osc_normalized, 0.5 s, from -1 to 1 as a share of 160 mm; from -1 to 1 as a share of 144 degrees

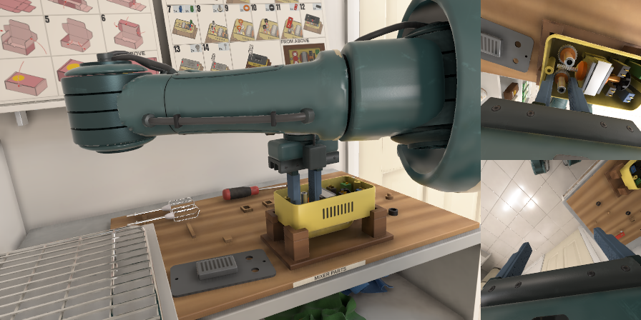R 416 -27 1236, 0 0 -100, 0 100 0, 110. L 277 346 985, 0 0 -100, 50 -87 0, 26. Base. Camera -270 352 1213, 95 18 -25, 16 -98 -9

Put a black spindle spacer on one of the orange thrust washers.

[0.000, 0.000, 0.000, 0.000, 0.000, 0.000, -1.00, 0.149, -0.177, 0.330, 0.000, -0.001, -0.033, 0.43, 0.000, 0.000, 0.000]
